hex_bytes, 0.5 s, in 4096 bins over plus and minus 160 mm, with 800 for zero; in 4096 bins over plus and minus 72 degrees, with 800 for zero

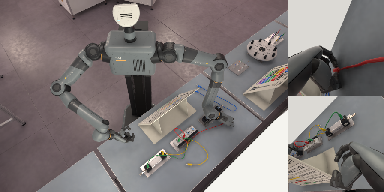R -125 1168 477, 67 27 69, 36 69 -63, 12, tips 17 27 108, 26 66 109, 6 44 75, -13 40 66. L 564 1309 598, 47 80 37, -78 19 59, 5, tips 17 -31 107, 25 -60 109, 6 -44 75, -13 -41 66. Base. Camera 1314, -3 84 54, 100 4 0

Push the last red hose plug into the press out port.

800800800800800800DFF8008008008008008008008008008008008008027FC813800800800FCD8027F37F27F882D7F18008097EA8018017EF800800800
